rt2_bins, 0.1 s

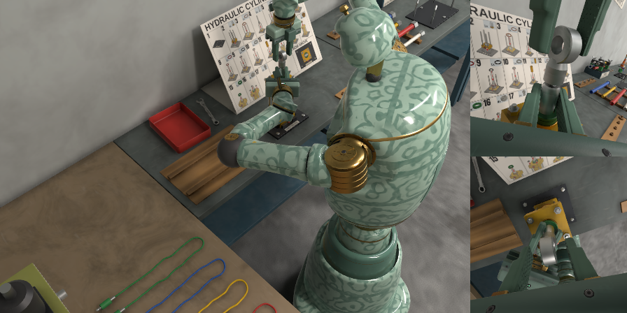R 406 -239 298, 1 0 -100, -52 -86 0, 46. L 407 -240 229, 36 -93 -4, -93 -36 0, 22. Base. Camera -29 1064 1271, 30 -61 -73, -92 -40 -4

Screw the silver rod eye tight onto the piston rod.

0 128 128 128 128 128 128 240 128 128 128 128 128 128 255 128 128 128
